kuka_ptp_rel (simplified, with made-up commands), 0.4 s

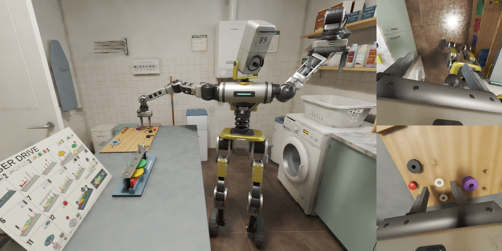R joints 80 122 -110 57 -68 70 -86, -18 -747 56, 0 0 -100, 27 -96 0, 49. L joints 24 141 12 103 149 -110 19, 229 332 466, 0 0 -100, 0 -100 0, 110. Torso joints 465. Base. Camera 1208 17 507, -90 -30 -32, -30 95 -3

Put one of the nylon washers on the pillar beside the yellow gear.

R: PTP_REL {A1 1.11, A2 -0.54, A3 -1.72, A4 -0.66, A5 0.23, A6 -0.79, A7 -0.29}
L: PTP_REL {A1 -0.05, A2 0.09, A3 0.07, A4 -0.02, A5 0.07, A6 0.01, A7 0.03}
